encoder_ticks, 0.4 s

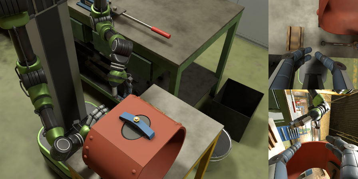R joints 22 -7 85 69 -102 -106, 401 -111 200, 10 92 38, -3 -38 93, 67, tips 0 -42 146, 12 41 147, -12 41 147. L joints -28 -19 128 28 -76 110, 373 30 159, 33 0 -94, -4 -100 -1, 7, tips 0 13 145, 12 -12 146, -12 -12 146. Torso joints 620. Base. Camera 980 -627 1169, -44 52 -73, 76 65 1
2304,1972,3019,2831,884,846,67,0,-42,146,12,41,147,-12,41,147,1726,1833,3501,2370,1186,3300,7,0,13,145,12,-12,146,-12,-12,146,620,0,0,2048

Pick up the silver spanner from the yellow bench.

2271,1956,3160,2626,900,709,66,0,-43,146,12,41,147,-12,41,147,1725,1961,3239,2451,1165,3243,10,0,14,145,12,-13,147,-12,-13,147,620,0,0,2048
